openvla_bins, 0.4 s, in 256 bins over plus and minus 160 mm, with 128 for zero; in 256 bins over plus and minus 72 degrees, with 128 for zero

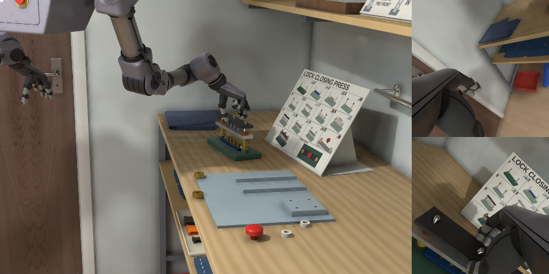R 95 -66 1993, 5 96 26, 92 -15 37, 34, tips 15 23 124, 23 72 125, 5 72 125, -12 43 56, -28 40 51. L -587 -135 1996, -1 96 27, -49 23 -84, 96, tips 15 12 123, 26 -105 124, 5 -106 125, -16 -106 122, -40 -102 103. Base. Camera 589, 1 -96 -27

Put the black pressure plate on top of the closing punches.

128 136 130 128 128 128 50 128 128 128 128 128 128 128 128 128 128 128 128 128 128 128 128 128 128 128 128 128 255 128 128 128 128 128 128 128 128 128 128 128 128 128 128 128 128 128 128
